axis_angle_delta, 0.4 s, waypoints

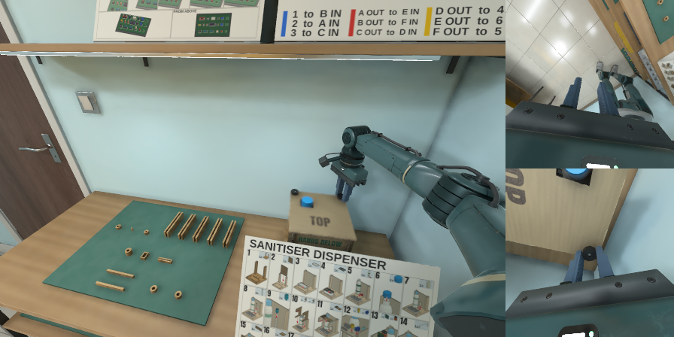R 527 -549 231, 1 -2 -100, 99 -12 1, 24. L 308 349 430, 0 1 -100, 0 -100 -1, 31. Base. Head -24 30. Camera 112 -38 674, 79 -35 -50, -41 -91 0

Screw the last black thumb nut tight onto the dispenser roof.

right position: 0.0 0.3 0.1; rotation: 0.02 -0.03 -1.00 22.7; gripper: 0.0
left position: 0.0 0.1 0.0; rotation: -0.97 0.11 -0.23 0.4
base: 0.1 0.0 0.0
head: 0.1 0.2
